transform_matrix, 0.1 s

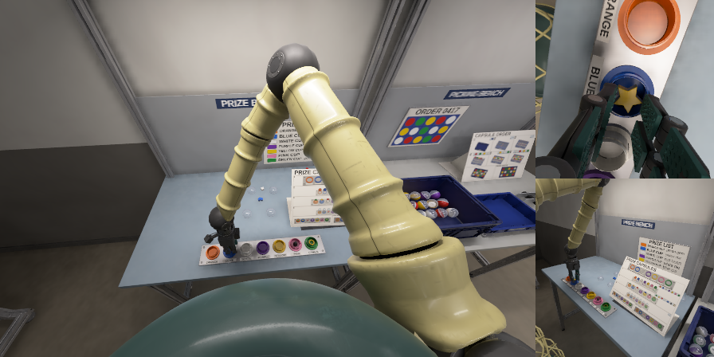R 489 89 55, -1 0 -100, 100 -8 -1, 27. Base. Camera 130 -14 827, 69 -12 -72, -17 -99 0
matrix: 0.078 0.997 -0.006 0.489 0.997 -0.078 -0.001 0.089 -0.001 -0.005 -1.000 0.055; gripper: 0.027
base: 0.000 0.000 0.000

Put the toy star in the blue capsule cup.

matrix: 0.081 0.997 -0.005 0.489 0.997 -0.081 0.000 0.088 -0.001 -0.004 -1.000 0.050; gripper: 0.024
